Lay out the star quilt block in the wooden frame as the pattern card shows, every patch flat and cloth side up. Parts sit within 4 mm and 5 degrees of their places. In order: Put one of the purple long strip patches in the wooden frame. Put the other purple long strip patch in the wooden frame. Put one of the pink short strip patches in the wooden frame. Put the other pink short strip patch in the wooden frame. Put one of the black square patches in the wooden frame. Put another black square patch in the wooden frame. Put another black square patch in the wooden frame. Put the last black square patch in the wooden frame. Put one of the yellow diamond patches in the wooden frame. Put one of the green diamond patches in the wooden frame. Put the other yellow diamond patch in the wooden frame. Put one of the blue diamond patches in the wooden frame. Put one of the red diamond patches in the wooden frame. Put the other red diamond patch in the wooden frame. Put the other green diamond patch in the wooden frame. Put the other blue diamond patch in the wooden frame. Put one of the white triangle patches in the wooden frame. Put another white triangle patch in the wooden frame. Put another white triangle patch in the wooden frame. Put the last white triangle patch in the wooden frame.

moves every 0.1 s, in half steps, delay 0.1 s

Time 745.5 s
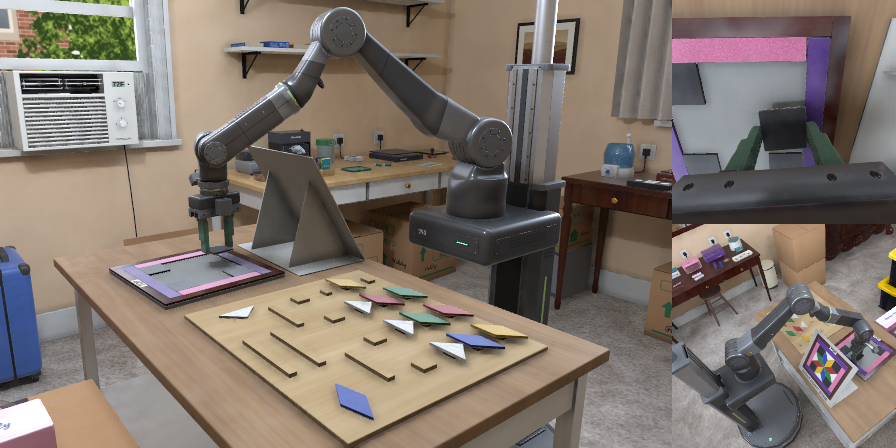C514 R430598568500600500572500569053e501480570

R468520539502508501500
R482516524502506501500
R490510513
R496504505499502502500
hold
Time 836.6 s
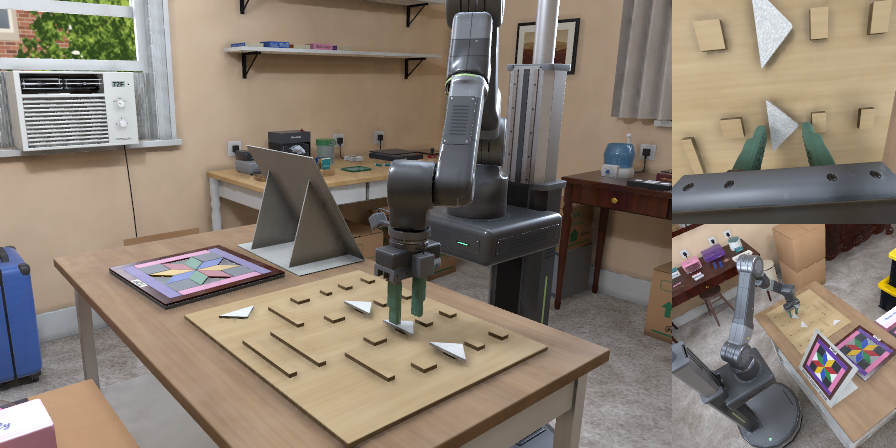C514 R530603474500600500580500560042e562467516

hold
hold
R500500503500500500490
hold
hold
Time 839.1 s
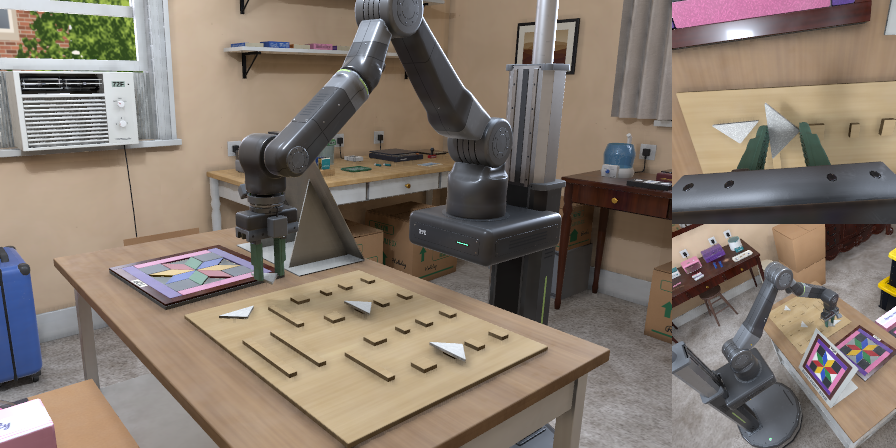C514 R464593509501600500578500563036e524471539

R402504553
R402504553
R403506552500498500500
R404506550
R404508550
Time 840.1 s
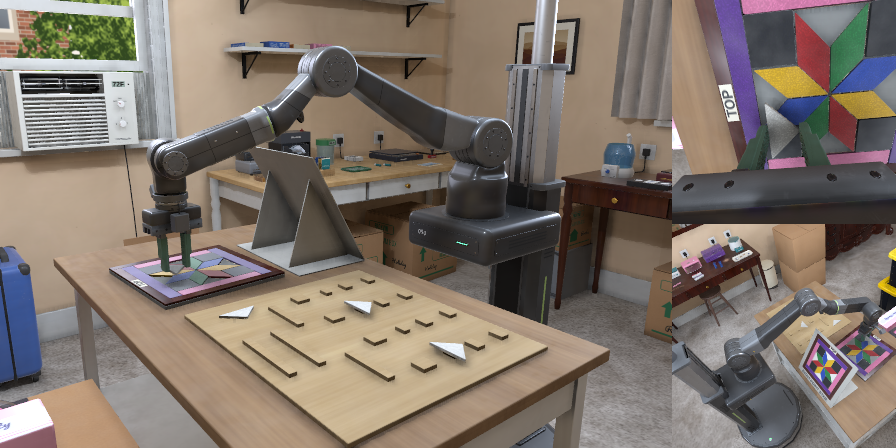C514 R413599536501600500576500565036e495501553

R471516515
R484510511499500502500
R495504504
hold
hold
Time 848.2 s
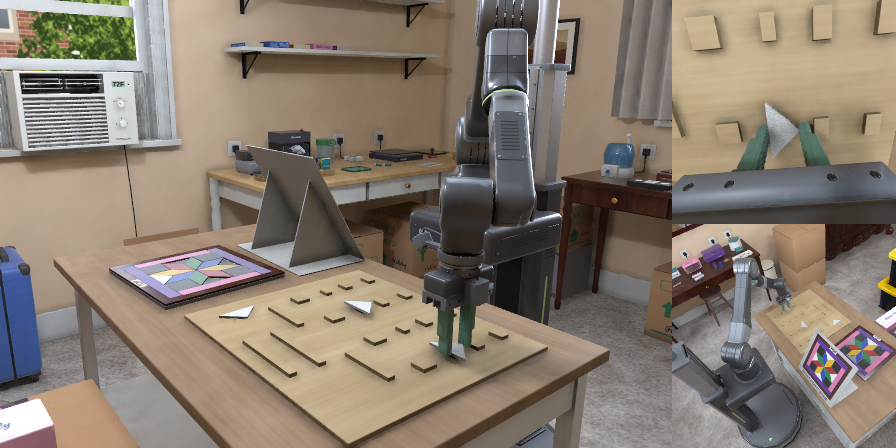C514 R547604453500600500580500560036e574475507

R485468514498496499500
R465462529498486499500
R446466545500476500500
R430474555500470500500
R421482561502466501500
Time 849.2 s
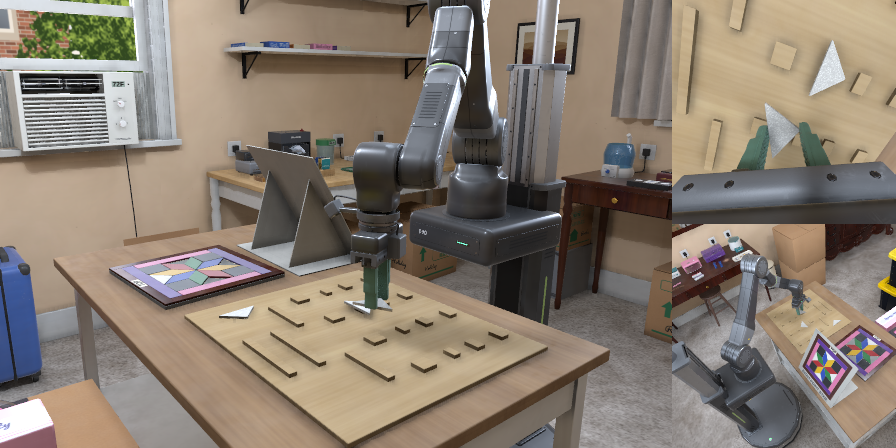C514 R514593478500600500542500591036e554464522

R416496564500466500500
R417498563500466500500
R417498563500464503500
R416500564500464503500
R416500564500466500500
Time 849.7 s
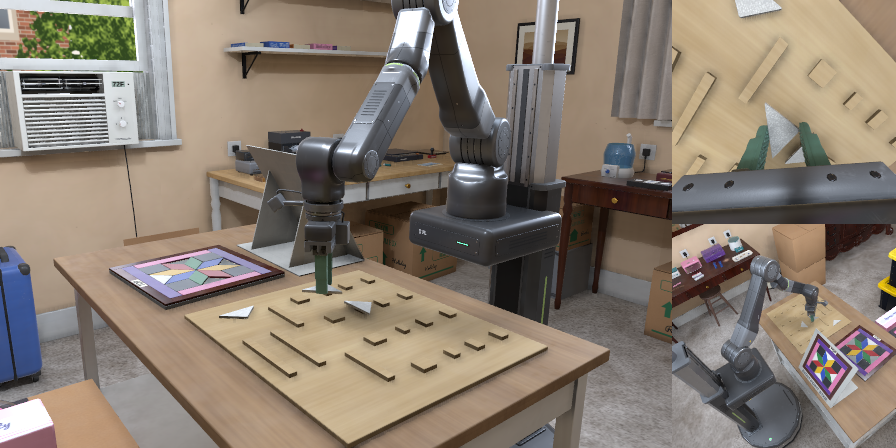C514 R491593495500600500510500599036e540465531

R419502564500466500500
R419502564500464500500
R419502564500464500500
R417504563500466500500
R417506563502466501500
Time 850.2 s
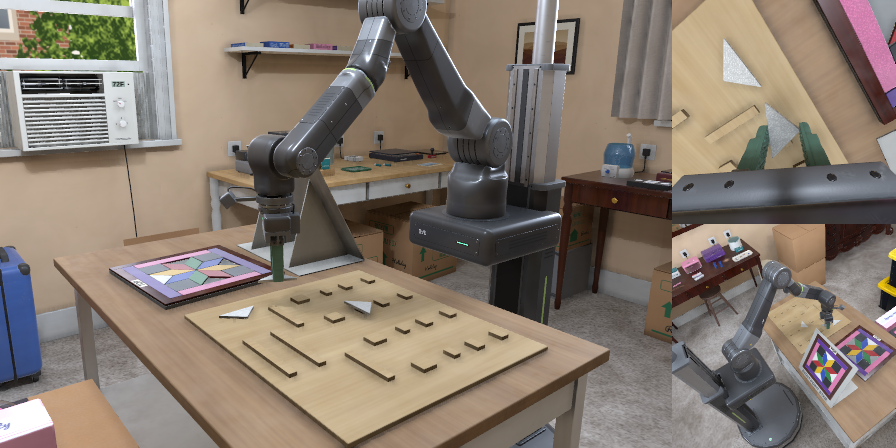C514 R468594512501600500478500598036e525469540

R416508564500464503500
R417508563499464502500
R420510562500466500500
R425514559500468500500
R432516554499470502500
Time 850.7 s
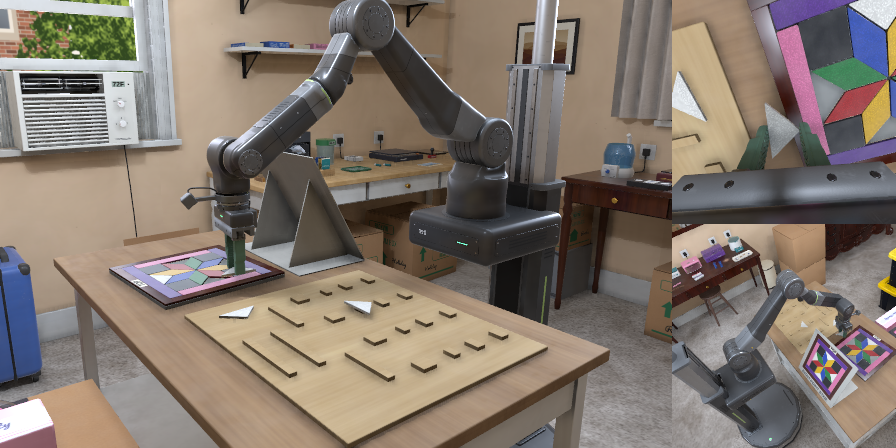C514 R446597528501600500448500585036e512477548

R446518542500476503500
R459516531502482501500
R474514521500486500500
R487510510500492500500
R496504505
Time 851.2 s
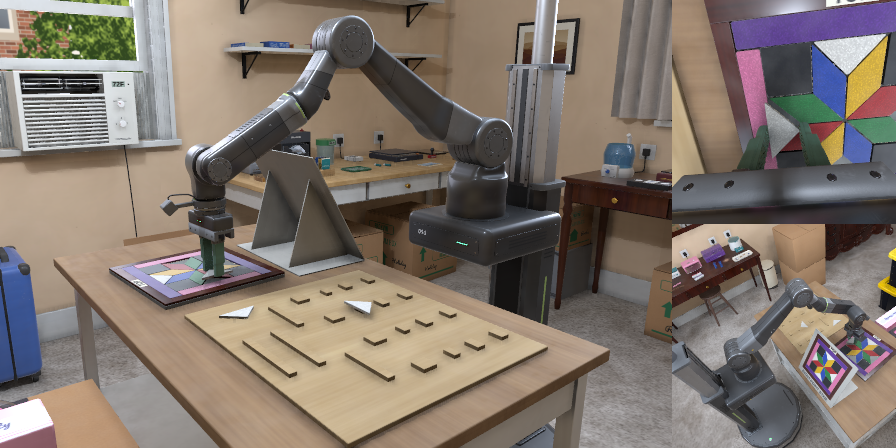C514 R435602536501600500435500576036e505484552

hold
R502500501499500502500
hold
R503498500
hold
hold
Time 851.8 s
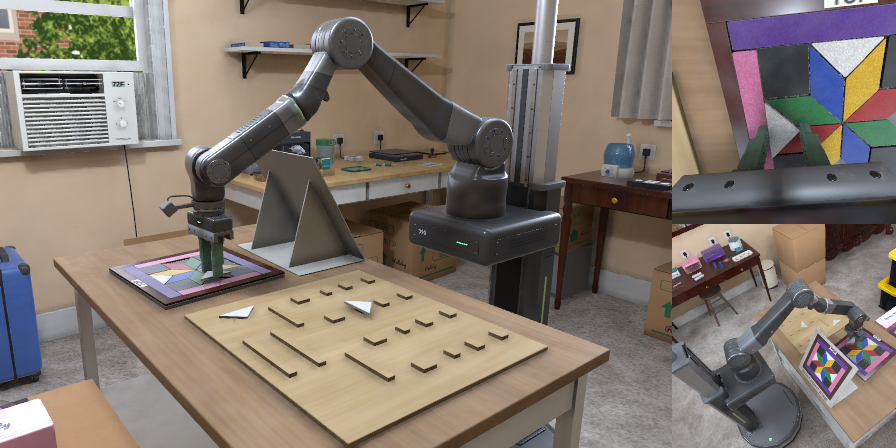C514 R435602536500600500435500576036e505484552

R503498500
R504498498
hold
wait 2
R502504501
R503508502
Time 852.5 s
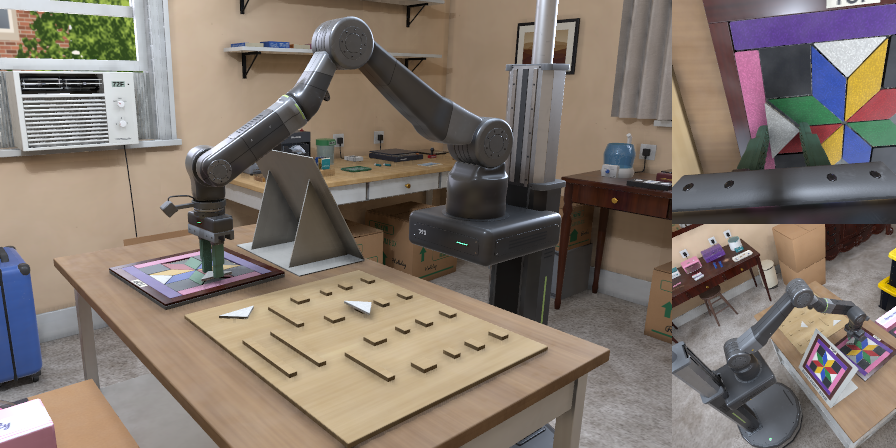C514 R435602536500600500435500576036e505484552

R503510502
R502508501500498500510
R502504501500498500504
R503500500500500500500
hold
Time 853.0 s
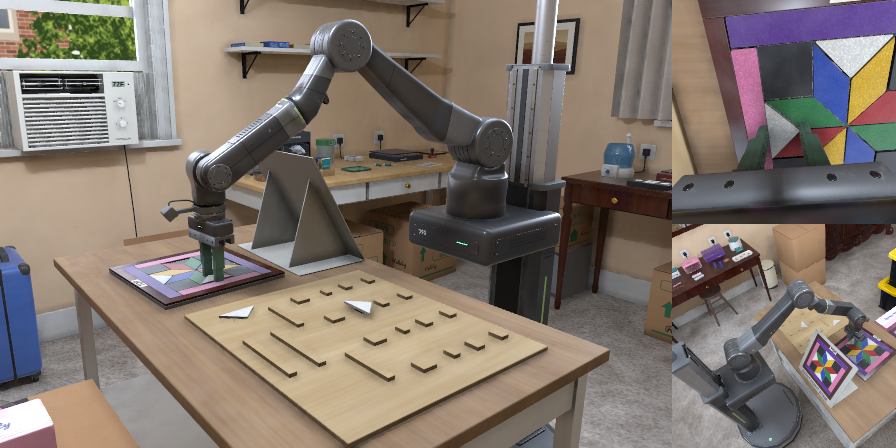C514 R436604536500600500434500575046e504485552

hold
hold
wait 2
R503478500
R506460492500500500503
R516448472
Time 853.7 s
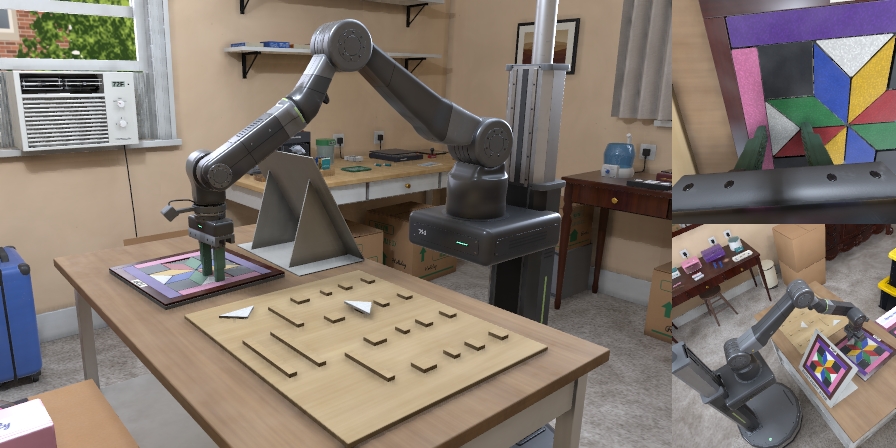C514 R436602536500600500434500575040e506483552

R527450451
R537462428
R545478411500502500500
R550492405
R550498405500502500500
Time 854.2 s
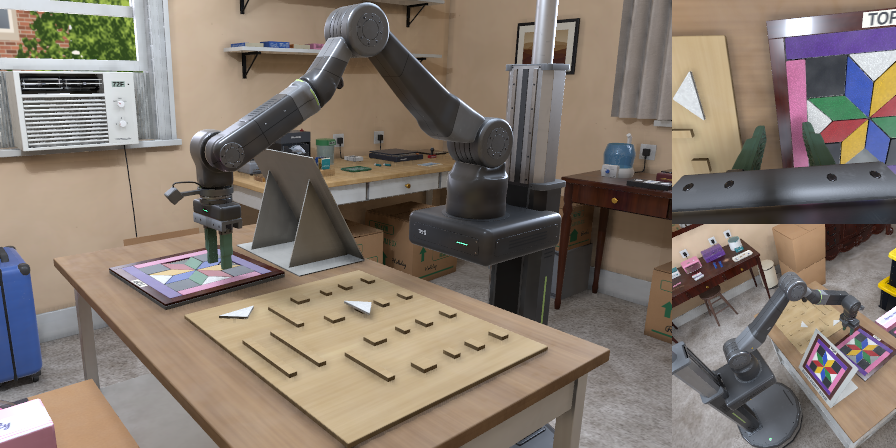C514 R444593518500600500435500576043e515478543

R549506406
R547514408
R542522421
R533524437500502500500
R520524460
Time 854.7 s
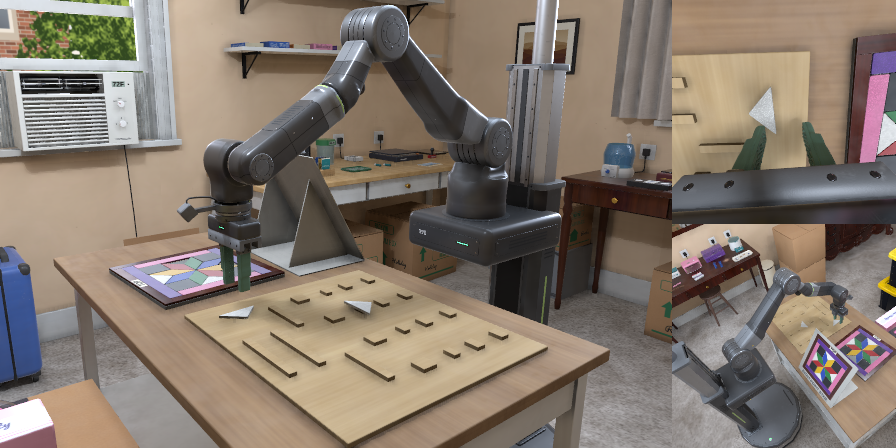C514 R456596494500600500435500576043e521483530

R513522480
R506512492
hold
hold
hold
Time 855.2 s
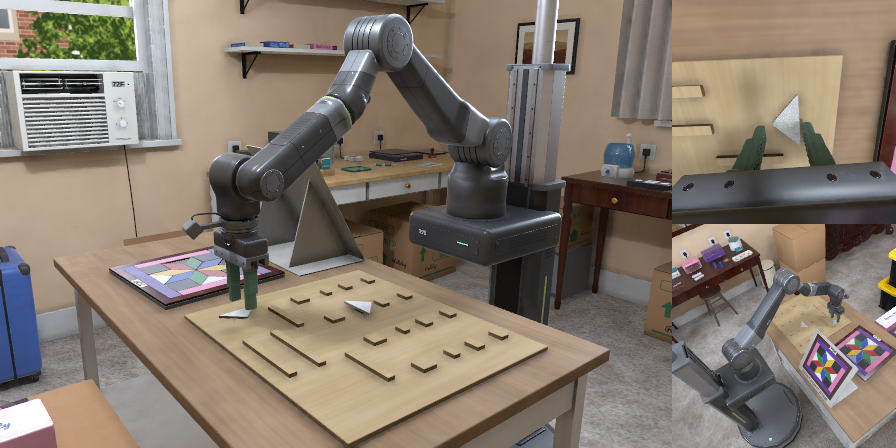C514 R458600490500600500436500577043e521485528

hold
hold
R499500504
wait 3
R500512500
R497524500
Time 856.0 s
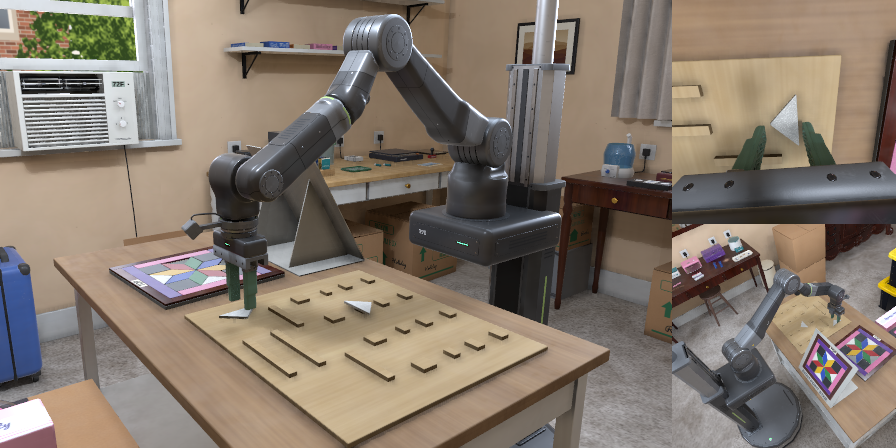C514 R458601490500600500436500577043e521486528

R499524502
R502514501
R502506501
hold
hold
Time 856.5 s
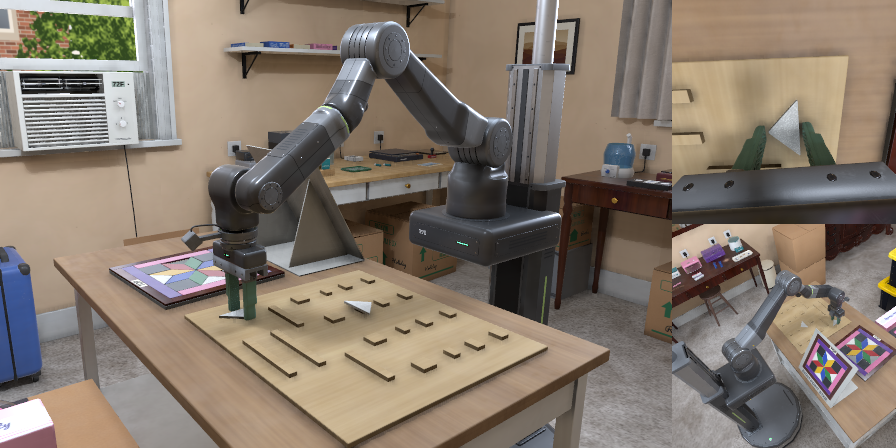C514 R458605490500600500436500577043e520488527

R502498501499500502489
hold
R502498501500500500500
hold
hold
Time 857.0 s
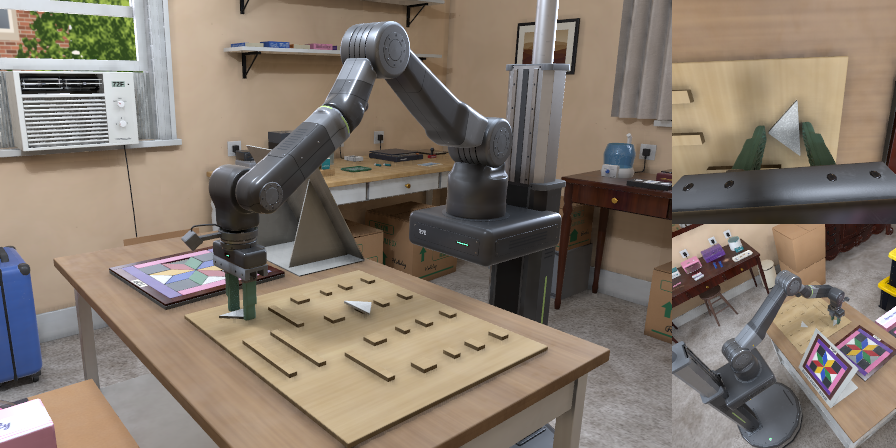C514 R458605490500600500436500577036e520488527

hold
R502496501
R502482504
R500466510500504500500
R496458522500514500500
R491460531500524500500
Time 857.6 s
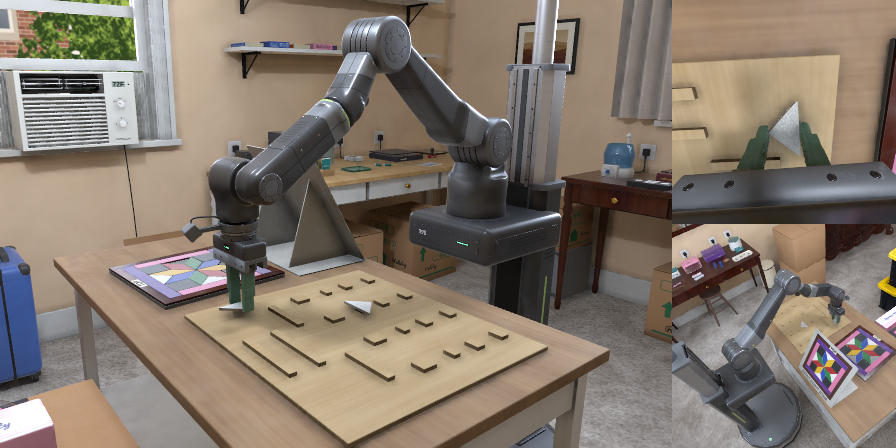C514 R457600492500600500440500580036e521484529

R489468544500532500500
R485476556500536500500
R484484561500536500500
R483488562500536500500
R484492564500536500500
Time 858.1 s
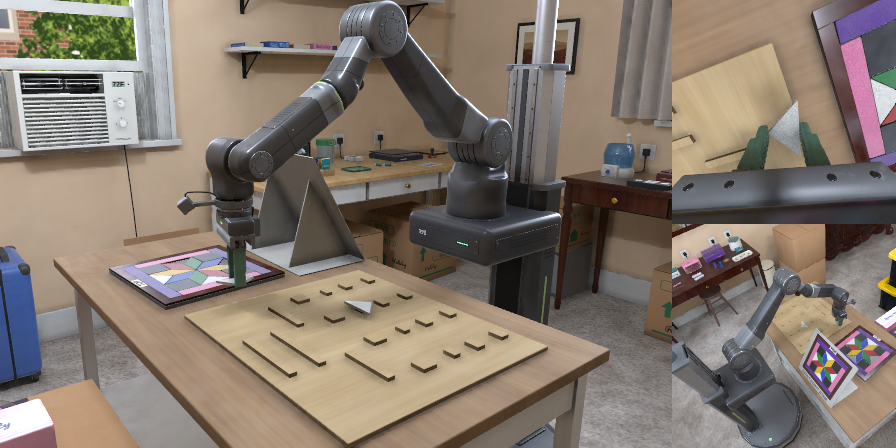C514 R453594506500600500468500595036e519478538

R484494564500536500500
R483496562500536500500
R483498562500536500500
R484498564502534501500
R484498564502534501500
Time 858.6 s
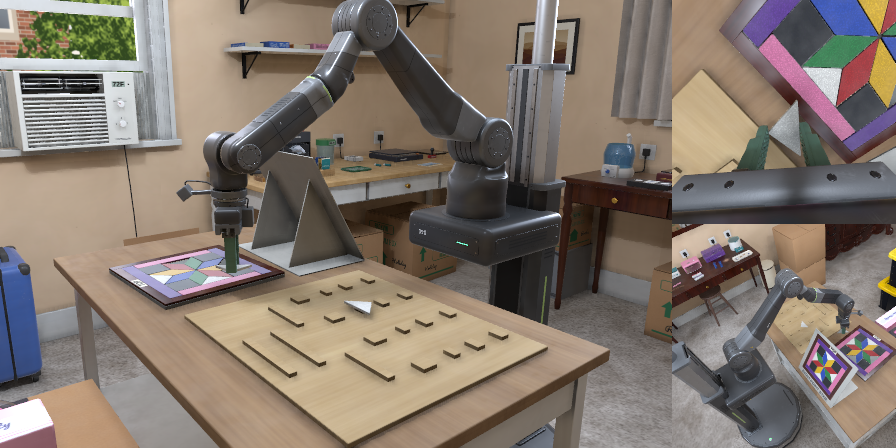C514 R448593523500600500501500600036e515474547

R484498561500536500500
R484502564500536500500
R486504562500536500500
R486504562500536500500
R484504561500536500500
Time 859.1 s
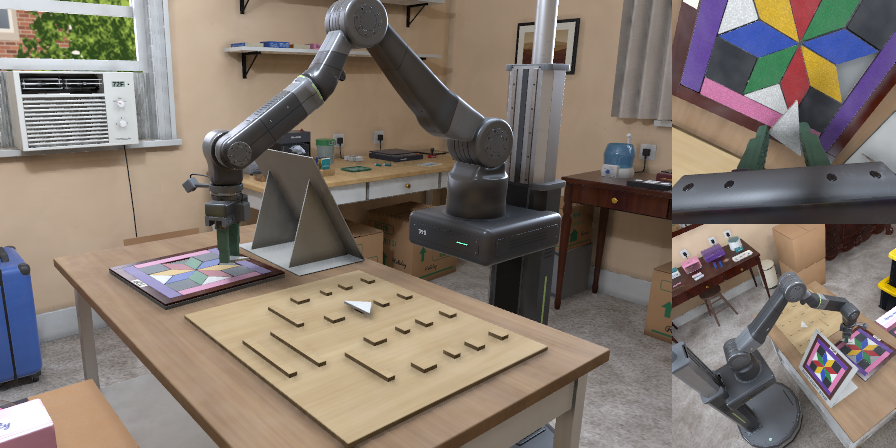C514 R443594542500600500538500593036e511473555

R484506561502536501500
R486510562502536501500
R487512560500534500500
R488514556500534500500
R488516549500530500500
